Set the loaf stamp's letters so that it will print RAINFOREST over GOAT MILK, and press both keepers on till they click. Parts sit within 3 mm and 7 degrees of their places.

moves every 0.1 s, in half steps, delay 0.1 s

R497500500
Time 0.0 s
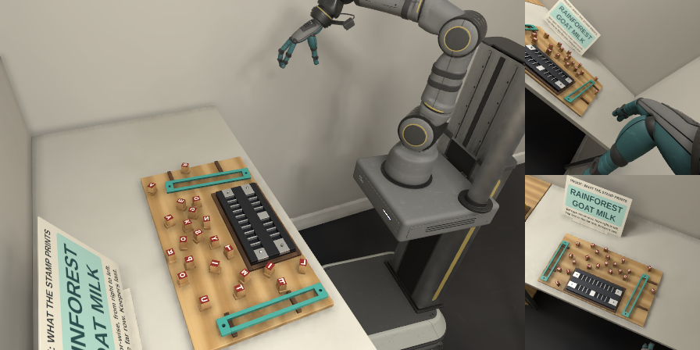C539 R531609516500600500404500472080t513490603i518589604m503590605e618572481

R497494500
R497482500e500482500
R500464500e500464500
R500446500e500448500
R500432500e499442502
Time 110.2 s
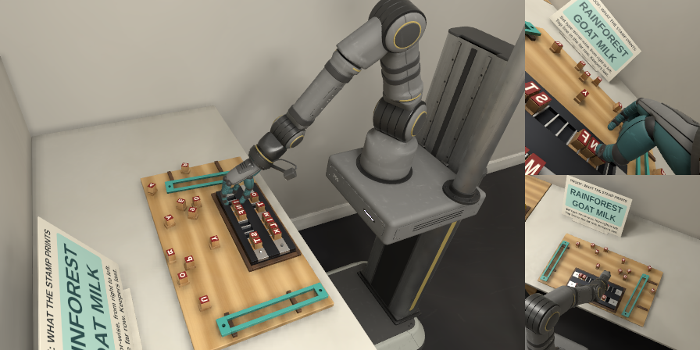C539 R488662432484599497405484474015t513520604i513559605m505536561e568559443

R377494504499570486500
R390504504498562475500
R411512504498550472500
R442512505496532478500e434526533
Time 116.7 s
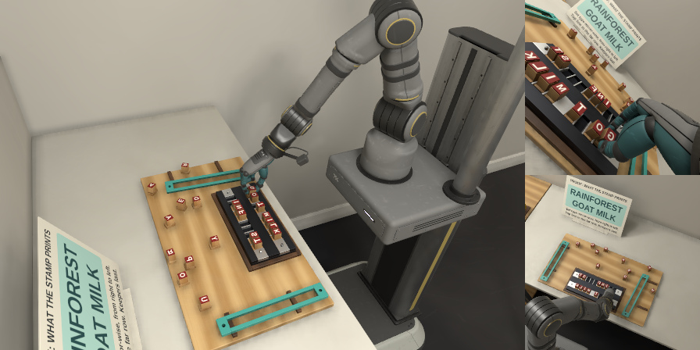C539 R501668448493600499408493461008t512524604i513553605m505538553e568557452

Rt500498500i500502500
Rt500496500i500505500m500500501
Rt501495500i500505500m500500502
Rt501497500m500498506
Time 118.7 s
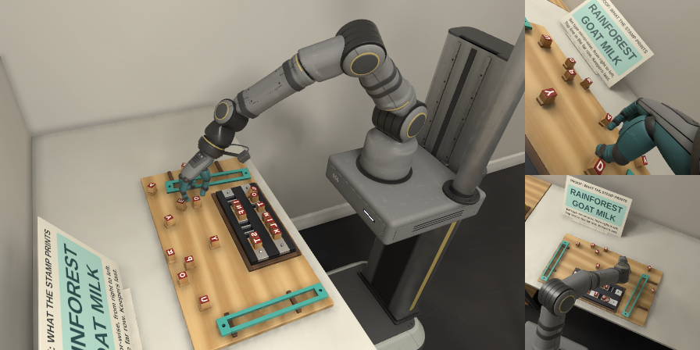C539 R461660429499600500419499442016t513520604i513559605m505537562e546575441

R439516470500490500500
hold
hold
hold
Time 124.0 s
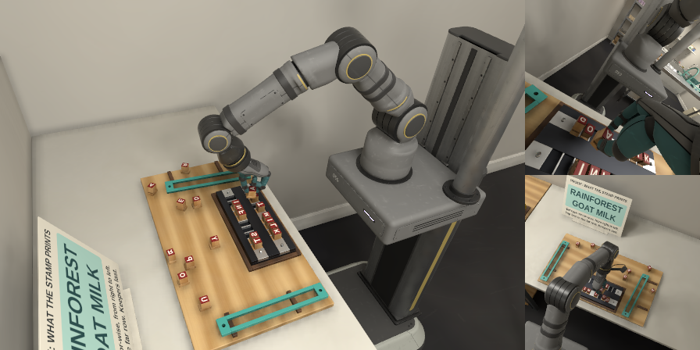C539 R503658438489599510597508522006t514526604i514551606m506538553e547571445

hold
hold
hold
hold
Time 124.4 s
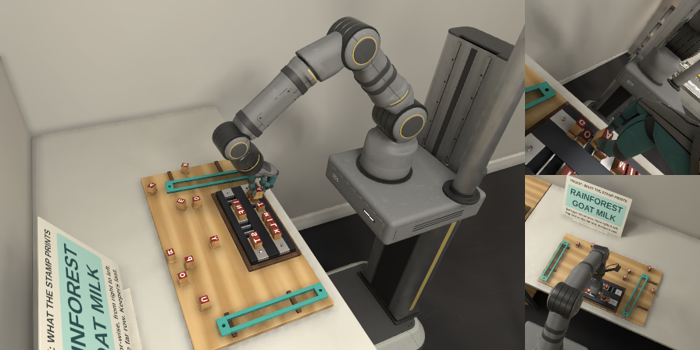C539 R506659438486599509591509541006t514526604i514551606m506538553e549568449

hold
R498512499500496494500
R497524497501494490500e473522503
R497532497501494490500e470526503
R497530500
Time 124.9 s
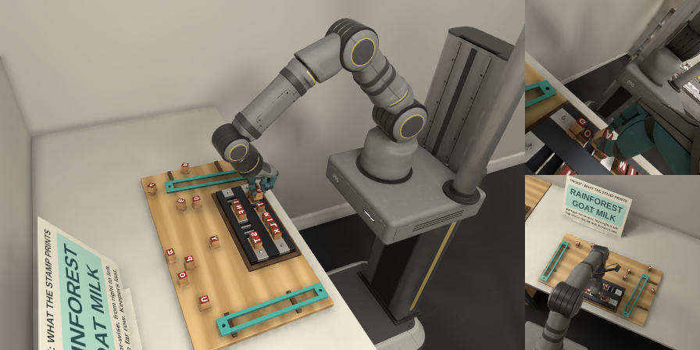C539 R506661438489599509590506543006t514526604i514551606m506538553e546571450

R500524500
R500518500
R503512500
R506508500
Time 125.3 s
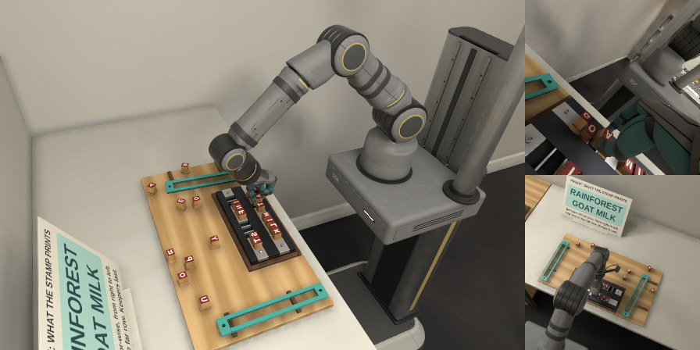C539 R506665438491599509590504543006t514526604i514551606m506538553e544573449

R503506500497500495500t500513496e487508515
R497508503493500486500e472520532
R492510506487500478500e457536552
R488512508484500476500t500510497i501490496e450546563
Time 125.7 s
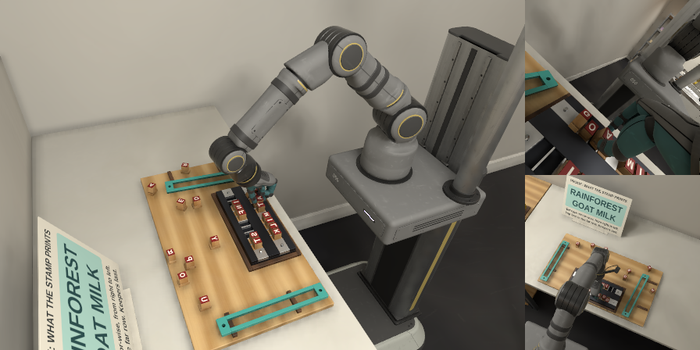C539 R506667438494600507590502543006t514526604i514551606m506538553e541575453

R491508508486500480500t500503499i500497499e461540556
Rt500499500i500501500e476526540
Rt500499500i500501500
Rt500498500i500502500
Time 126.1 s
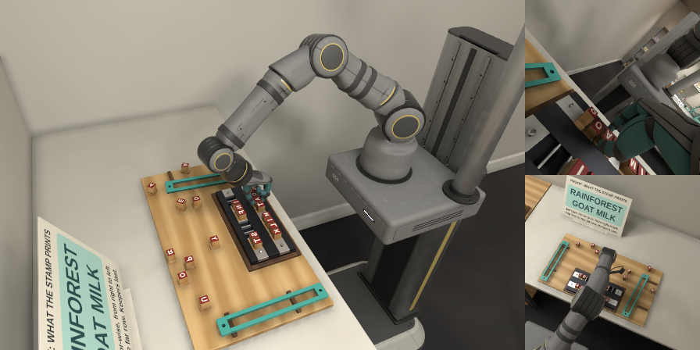C539 R505668439505600501590495544008t514524604i513553606m506538553e536580460

Rt500498500i500502500
Rt500494500i500506500m500500501
Rt500496500m500499505
hold
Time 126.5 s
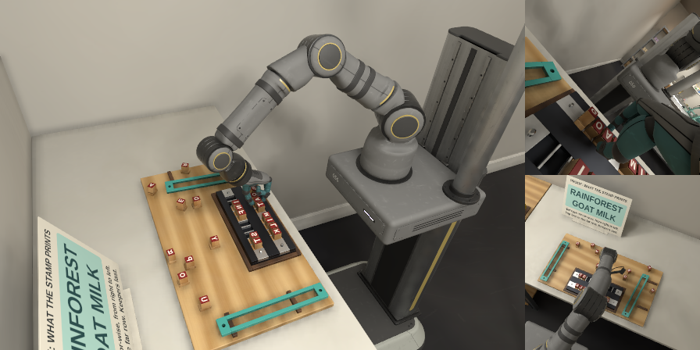C539 R505668439505600501590495544014t514521604i513557606m506538553e535580461

Rt499500500m500500505
Rm500500505
R500498500
R500494500m500499503e499502507
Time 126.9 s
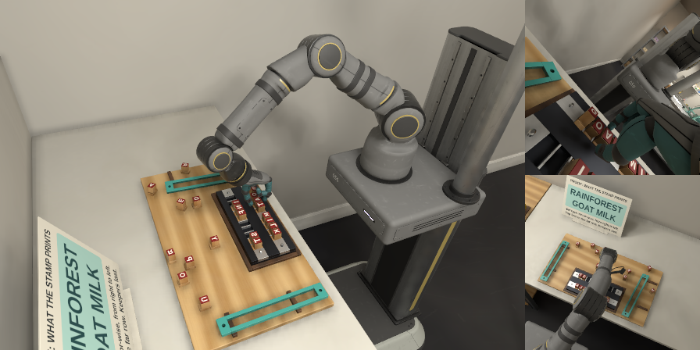C539 R505668439505600501590495543016t513520604i513559606m506537560e536580461

R500480500e502496510
R500464503499500502500
R501458511496502510500
R504460522491502522500e545446534
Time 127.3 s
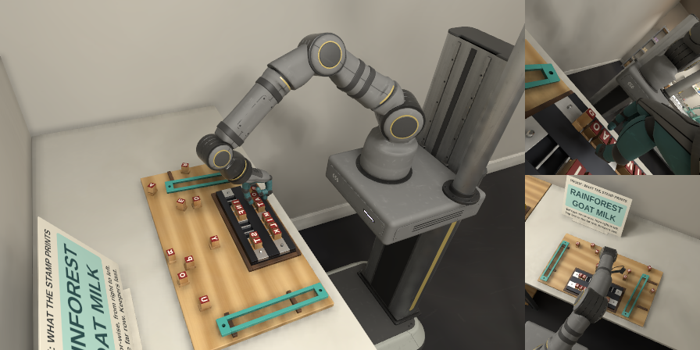C539 R505665439504600500590496543015t513520604i513559606m506536562e537578463

R508472539484504539500e569426552
R509484553479504551500e590416558
R509490553479504551500m500500501e590426552
R507492543483504541500e578444542
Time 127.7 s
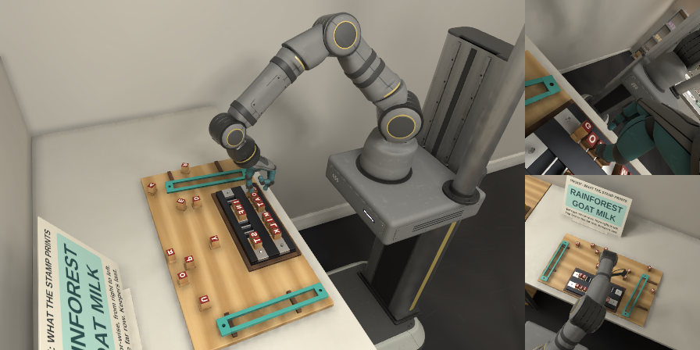C539 R506660444483598492589519541015t513520604i513559606m506536562e549566471

R506494527490502526500e551468526
hold
hold
hold
